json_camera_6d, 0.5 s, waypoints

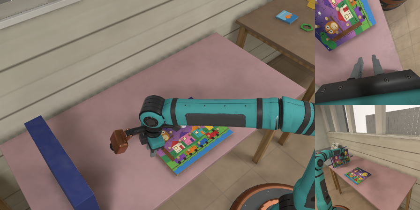R -24 171 1089, -6 67 74, 39 70 -60, 26. Camera 1099, 0 -66 -76
{"arm": {"position": [-0.024, 0.171, 1.089], "rotation": [0.919, -0.253, 0.301, 0.389, 0.697, -0.602], "gripper": 0.026}}

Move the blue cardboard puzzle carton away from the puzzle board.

{"arm": {"position": [-0.153, 0.138, 0.963], "rotation": [0.963, 0.268, -0.032, -0.227, 0.737, -0.636], "gripper": 0.026}}
